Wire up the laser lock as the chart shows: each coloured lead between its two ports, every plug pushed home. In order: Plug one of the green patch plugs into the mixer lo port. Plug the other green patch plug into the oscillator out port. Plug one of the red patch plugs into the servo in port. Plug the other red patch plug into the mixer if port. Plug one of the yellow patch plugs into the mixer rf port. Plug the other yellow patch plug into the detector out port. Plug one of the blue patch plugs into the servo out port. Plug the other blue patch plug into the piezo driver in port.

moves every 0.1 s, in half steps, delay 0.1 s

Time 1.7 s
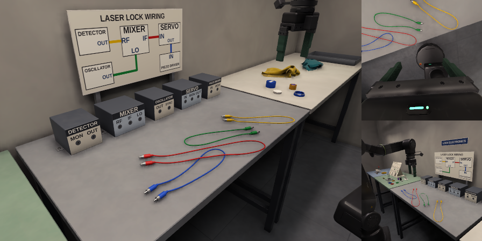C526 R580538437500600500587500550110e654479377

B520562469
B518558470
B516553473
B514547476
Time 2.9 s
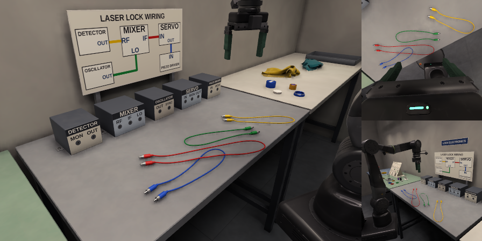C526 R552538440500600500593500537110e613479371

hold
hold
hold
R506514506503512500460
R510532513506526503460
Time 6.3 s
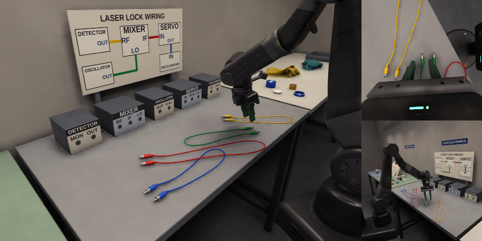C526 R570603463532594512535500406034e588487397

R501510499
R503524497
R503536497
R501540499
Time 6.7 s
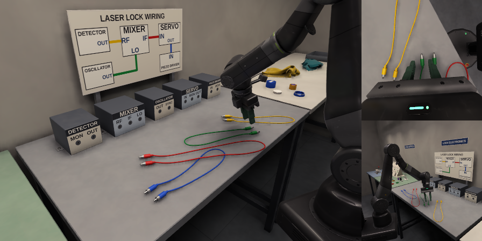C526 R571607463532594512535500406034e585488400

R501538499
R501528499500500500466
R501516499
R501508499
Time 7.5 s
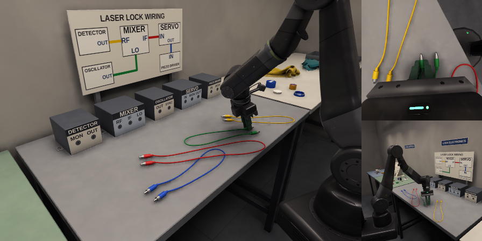C526 R571614463532594512535500406012e582490403

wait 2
R501480499
R499458499500498500500
R487432498500486500500
R470420498500470500500
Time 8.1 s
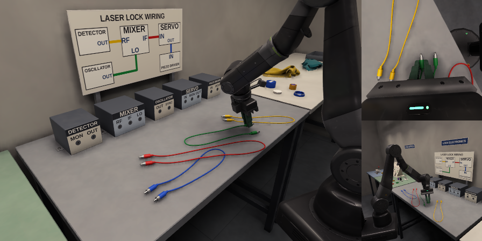C526 R569606463532594513539500408012e586488399

R438432493500454500500
R407458490500444500500
R388484488500440500500
R383500488500438500500
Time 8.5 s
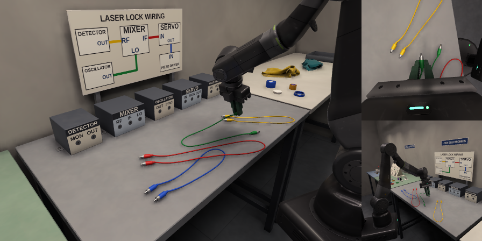C526 R552596462525594524570500429012e585486392

R381508487500438500500
R381508487499438501500
R381508487499436501500
R381508487500436503500
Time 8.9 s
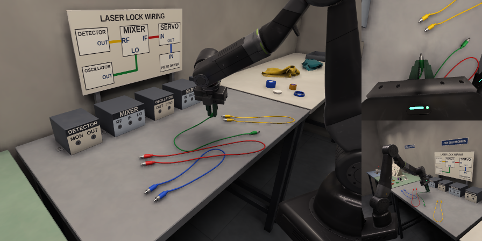C526 R526598459512594532595499468012e576489391

R383508485501438501500
R383506485501438501500
R381508487499436501500
R383510488499436501500
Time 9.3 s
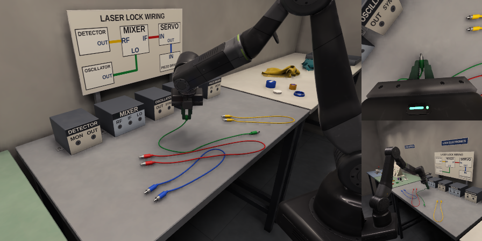C526 R500600456496594534599499514012e565494392

R388510494500438503500
R395512498500438503500
R411512506501442501500
R428514511501448501500
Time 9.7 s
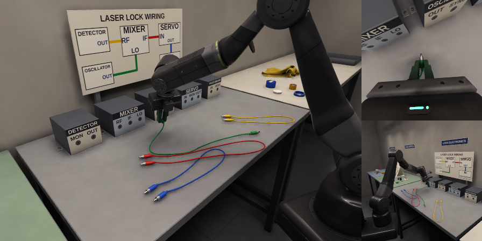C526 R478603456481594529583499556012e555501394

R449512516499462501500
R463512519499476501500
R474510517500488500500
R484506512
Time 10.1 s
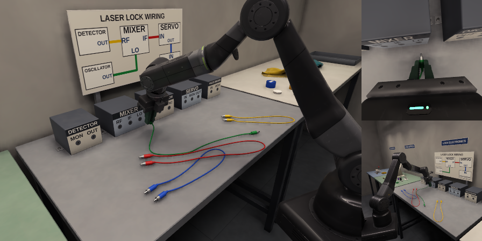C526 R468606460475594524570500571012e549507398

R493502510
R497500506501500501500
hold
hold
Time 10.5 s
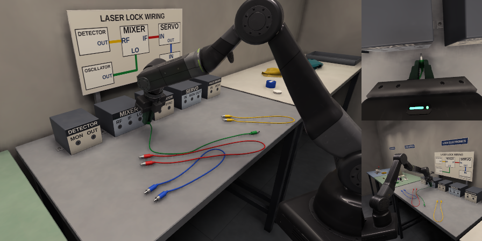C526 R467606461475594525570500572012e548508399

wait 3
R504496499
hold
hold
R503498500
hold
hold
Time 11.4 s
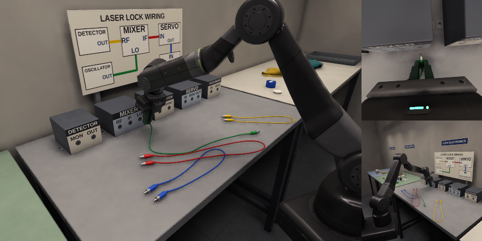C526 R467606461475594525570500572012e548508399

R497498503
R493500507
R488500511
R487498513
R488498511
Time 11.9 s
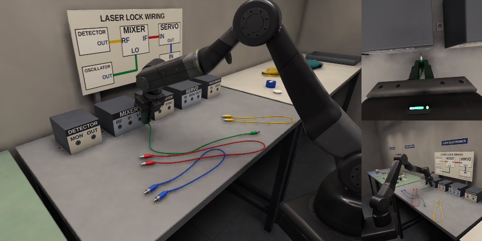C526 R465606463475594525570500572012e546510401

R493498510
R494498508501500501500
R493498510
R490500513
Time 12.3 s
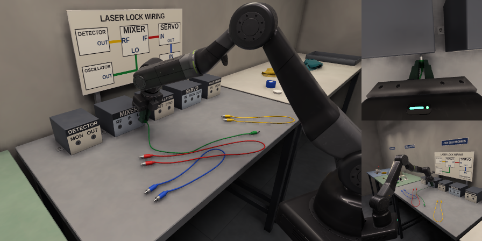C526 R463606464475594524570500572012e545512402

R488500514
R486500517
R484500518
R488500514
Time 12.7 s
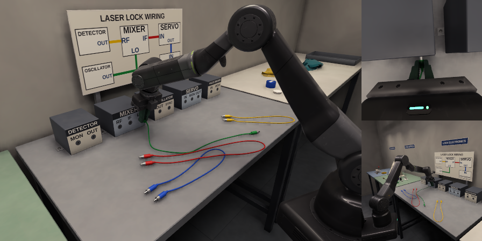C526 R462606465476594524570500572012e544513402

hold
R496500507
R501500501
R504500501
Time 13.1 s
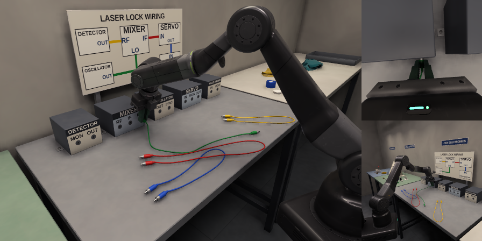C526 R462606465475594524570500572012e544512402

R506498500
R506498500
hold
hold
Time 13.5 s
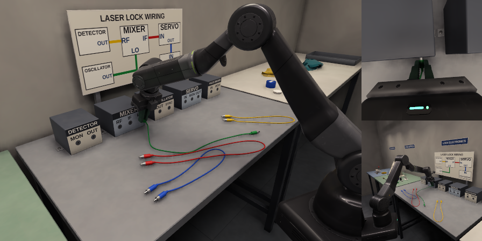C526 R462606465474593524569500572012e545512402

R504498499500500500522
hold
hold
hold
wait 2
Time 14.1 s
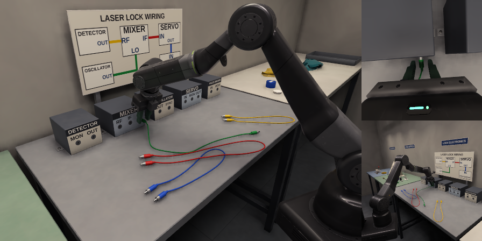C526 R463606466474593525570500572034e545512402

R507488496
R513468490
R534450486500508500500
R567442483500520500500
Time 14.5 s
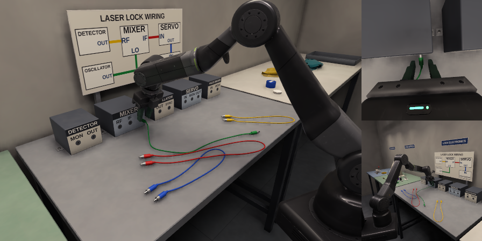C526 R466601464475593525571500570034e549508400

R601450483500536500500
R625468488500552500500
R636488491499562499500
R639498494499566499500
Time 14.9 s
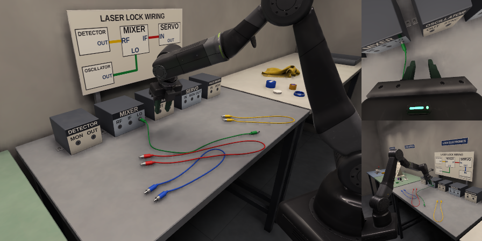C526 R490594461485594532591501542034e564495394

R640502493500566500500
R640502493500566500500
R642500491499568499500
R642502491499568499500
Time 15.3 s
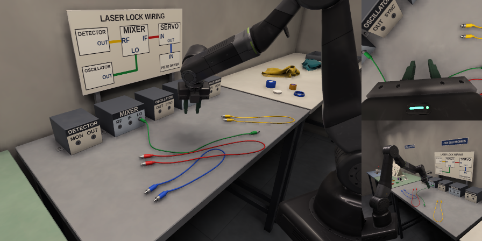C526 R519594459501594535600501495034e577488390

R642502491500566497500
R642502491500566497500
R637502490500568500500
R629502490500568500500
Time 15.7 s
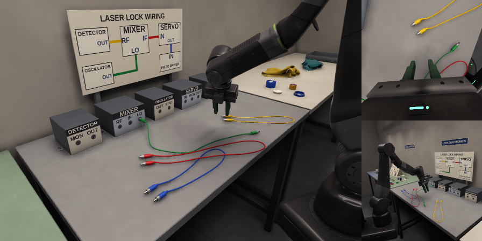C526 R548595457517594530586501449034e589484387

R615504489499566499500
R599510490499566499500
R578516491499562499500
R560522493500554500500
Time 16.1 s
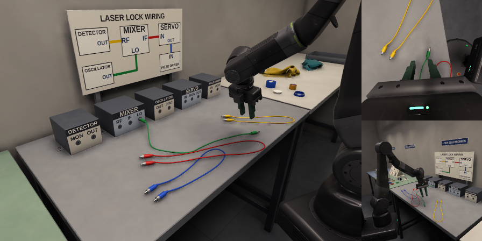C526 R569597454529594518553500415034e594483387

R538526494500540500500
R518524496500524500500
R506520500499510499500
R503512500
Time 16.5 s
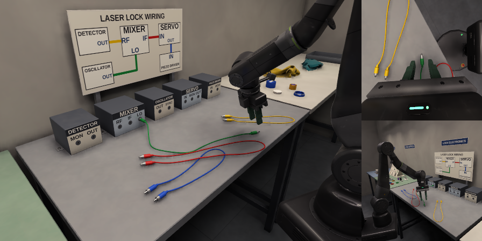C526 R574602454532594512535500406034e592484391

R501504499500500500500
R501500499
hold
hold
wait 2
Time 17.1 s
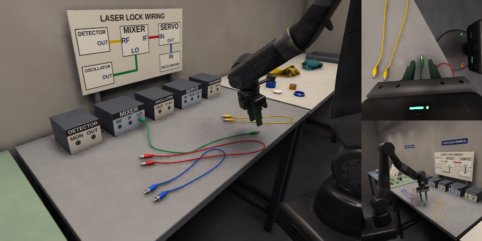C526 R574603454532594512535500406034e592484391

R499500499
hold
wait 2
R500512500
R499524499
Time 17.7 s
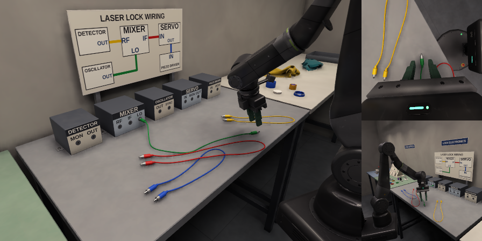C526 R574603454532594512535500406034e591485392

R499536499
R500540500
R500538500
R500528500500502500466
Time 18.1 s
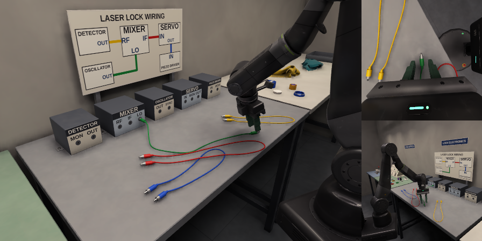C526 R574611454532594512535500406034e586487396

R501518499
R501508499501500501500
R501502499
hold
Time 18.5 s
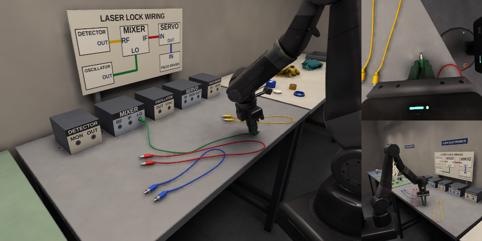C526 R574614454532594512534500406012e585488398

hold
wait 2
R501484499
R500464500500498500500
R493438501500486500500
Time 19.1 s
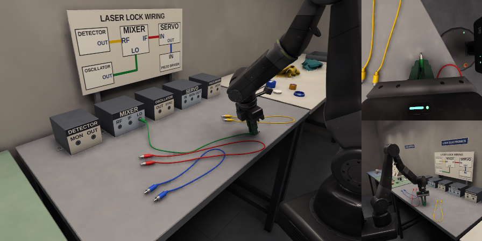C526 R574611454532594512535500406012e587486396

R480426505500474500500
R453432512500458500500
R425452520500444500500
R406476524500438500500
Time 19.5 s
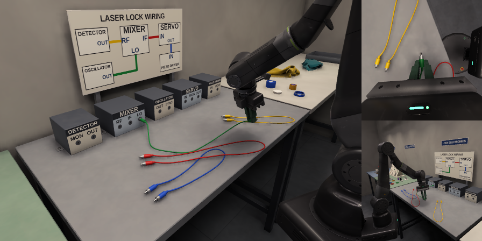C526 R564597456527594521561500420012e591484389

R399496525500436500500
R396506525500436500500
R396508525500436500500
R398508524501436501500
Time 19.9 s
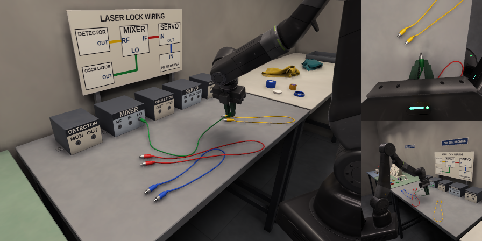C526 R545597461517594530587499451012e583487391

R399508522501436501500
R398508521501436501500
R396508522499436501500
R398508524499434501500
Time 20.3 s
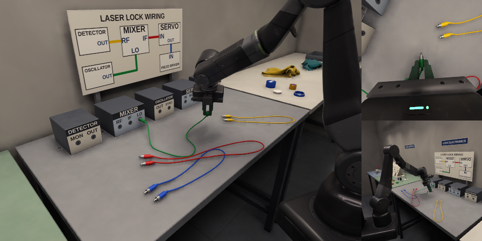C526 R520599467500594534600499502012e574491395

R399510525500434500500
R408510525501436501500
R413512525500438503500
R427512526500442503500
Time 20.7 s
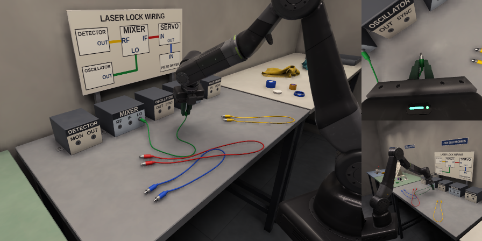C526 R499602473484594530588500548012e564497401

R440512524500448500500
R457510522500462500500
R470510521500478500500
R481508518501490501500
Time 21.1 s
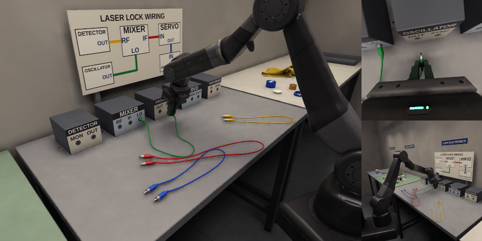C526 R489605478476594525572500570012e559503407

R487506513
R493502507
R497500503
hold
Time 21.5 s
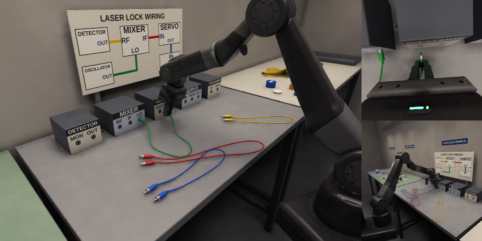C526 R486606480475594524570500572012e557505408

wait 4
R504496499
hold
hold
hold
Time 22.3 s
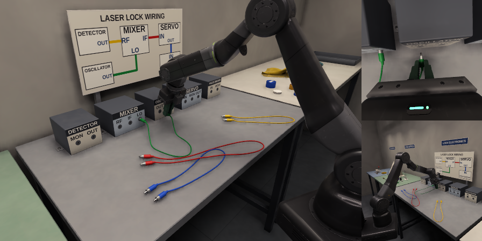C526 R486606480475594524570500572012e557505408

R499498504
R494498508
R490500510
R488500511
R490498510
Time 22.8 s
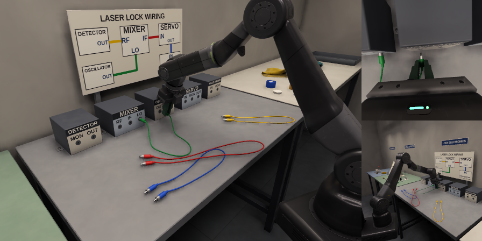C526 R484606482475594524570500572012e555507410

R493496510
R494498508
R493498510
R491498511
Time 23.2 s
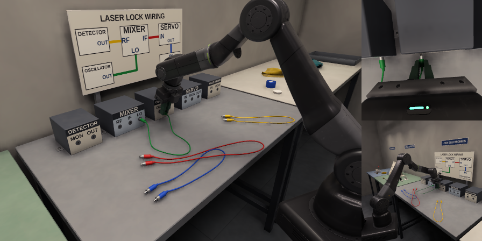C526 R483606484476594524570500572012e554509411

R490498513
R487498515
R487498515
hold
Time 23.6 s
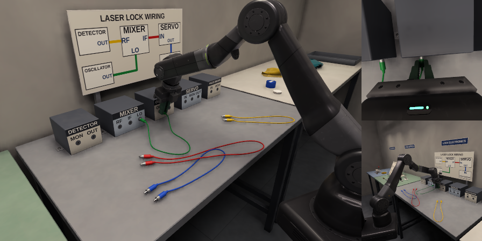C526 R482606485477594523570500572012e553510412

R491498511
R497498506
R503498500
R504498499
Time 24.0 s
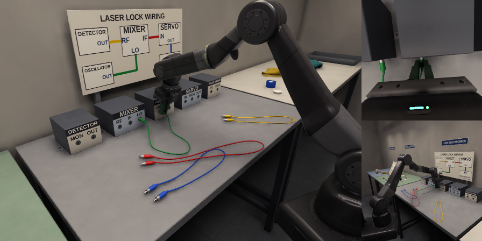C526 R482606485476594523570500572012e553509412

R506498497
hold
R506496497
hold
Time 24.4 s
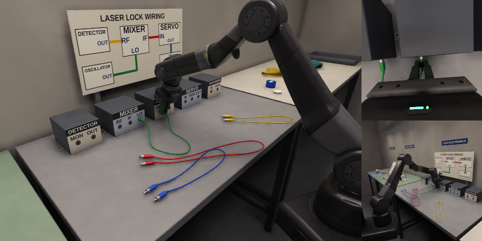C526 R482606485475594524570500572012e554509411

hold
R503496497
hold
hold
hold
R504496499500500500522
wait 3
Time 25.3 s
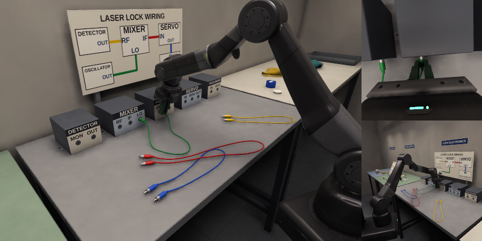C526 R482606485475594524570500572032e554509411

hold
R501500499
R504492496
R512472489
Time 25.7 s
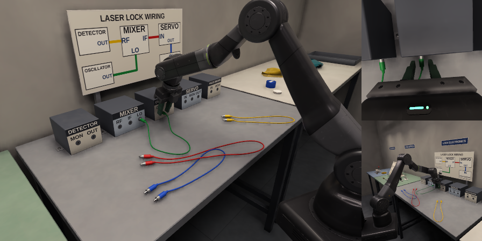C526 R482606484475594524570500572034e554508411

R515452472500496500500
R512442438500490500500
R503448405500480500500
R492468382500470500500
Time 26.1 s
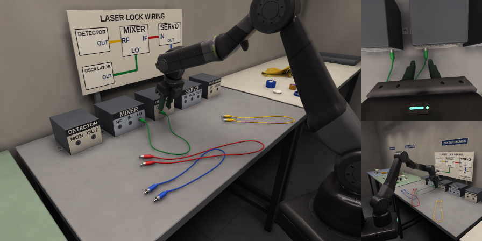C526 R484595472473594523564500577034e561500402

R484488371499464499500
R478498365499462499500
R478500365500462500500
R480502367499462501500
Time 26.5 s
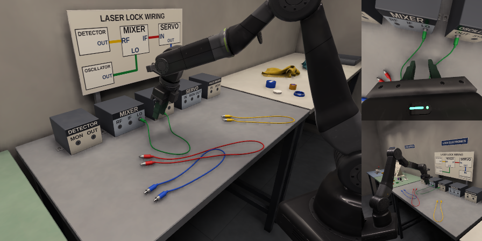C526 R478595441468594514538499592034e564494390

R482504372497460500500
R485508387499460499500
R486512405500462500500
R490518426499466501500
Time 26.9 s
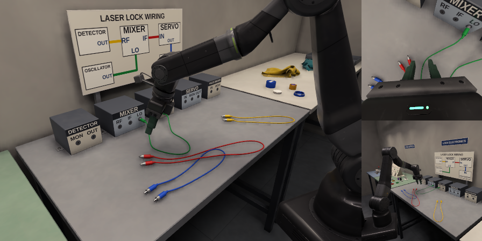C526 R475596420466594505514499599034e565492382

R492522449499472501500
R498526472499482499500
R500524489499492499500
R503516497
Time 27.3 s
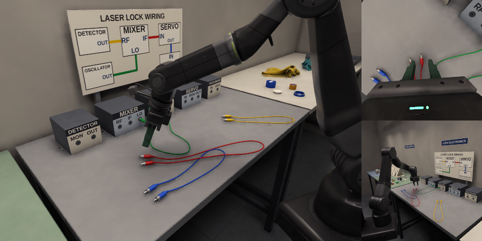C526 R473602413466594500499500600034e563494381

R503506500
hold
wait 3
R501500501
hold
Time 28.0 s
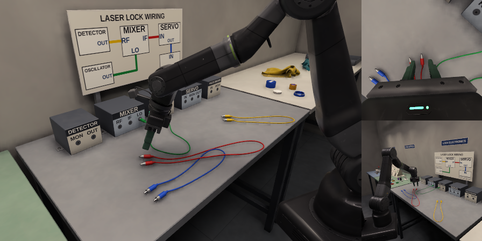C526 R473603413466594500499500600034e562494381

hold
hold
R501510499
R503522500500498500500
R503534500
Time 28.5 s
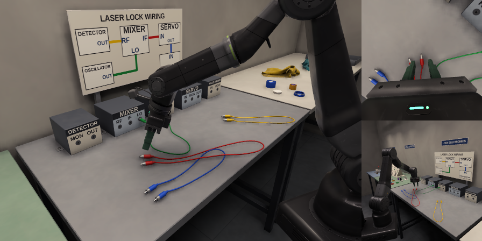C526 R473604413466594500499500600034e561495382

R503538500
R503536500
R504528499501500501466
R503516500
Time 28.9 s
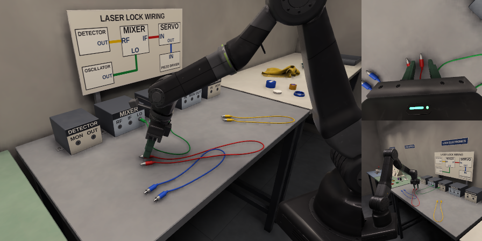C526 R473612413466594499498500600034e557497382

R501508499500500500500
hold
hold
hold
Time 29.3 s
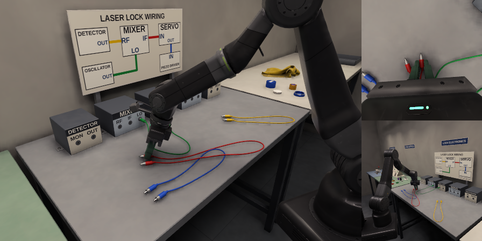C526 R473614413466594500499500600012e556498383

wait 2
R503478500
R503452503500502500500
R514422520500508500500
R526412541500514500500
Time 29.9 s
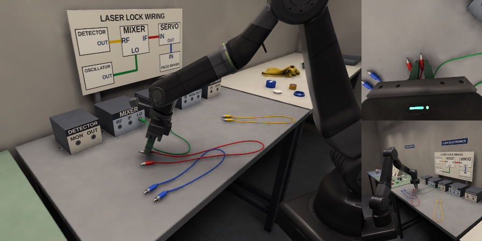C526 R475603416466594501502500600012e561494382

R545434579500520500500
R559468607500524500500
R567494621500528500500
R570504621500528500500
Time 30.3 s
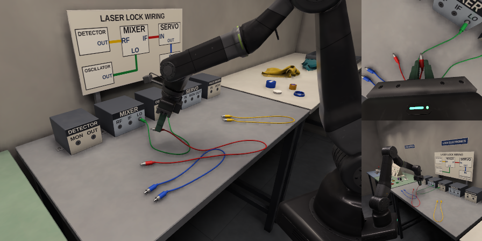C526 R486596435466594506518500598012e570491388

R570508621500528500500
R570508621503526500500
R570506621503526500500
R569506620501528499500
